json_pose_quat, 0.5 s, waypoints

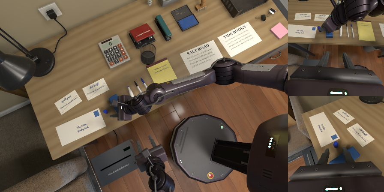R 672 -7 70, 64 23 -73, 34 -94 0, 45. L 479 80 160, 43 -48 -77, -74 -67 0, 45. Camera 495 47 930, 6 -19 -98, -95 -31 0
{"right": {"position": [0.672, -0.007, 0.070], "rotation": [0.063, -0.916, -0.161, -0.363], "gripper": 0.045}, "left": {"position": [0.479, 0.080, 0.160], "rotation": [0.140, 0.859, -0.382, 0.312], "gripper": 0.045}}

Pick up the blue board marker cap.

{"right": {"position": [0.715, 0.009, 0.021]}, "left": {"rotation": [0.140, 0.859, -0.382, 0.311]}}
